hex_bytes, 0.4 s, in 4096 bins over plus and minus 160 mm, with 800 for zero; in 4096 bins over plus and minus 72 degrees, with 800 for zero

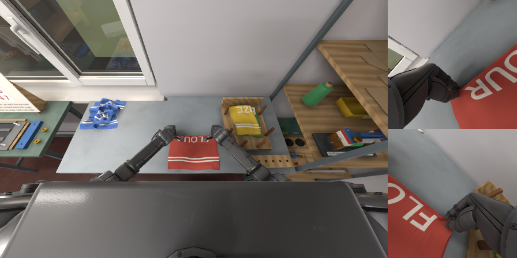R 123 740 352, 0 100 0, 1 0 100, 0, tips 10 29 105, 22 39 104, 5 40 105, -9 36 47, -18 35 43. L -126 740 352, 0 100 0, 1 0 -100, 0, tips 12 -31 105, 20 -40 105, 5 -42 105, -8 -36 47, -18 -35 43. Base. Head 0 62. Camera 760, 0 88 47, 100 0 0

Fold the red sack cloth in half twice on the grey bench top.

80380A7FE800800800FE48008008008008008008008008008008008008008008008047F77F9800800800FFF800800800800800800800800800800800800800800800800800800800800
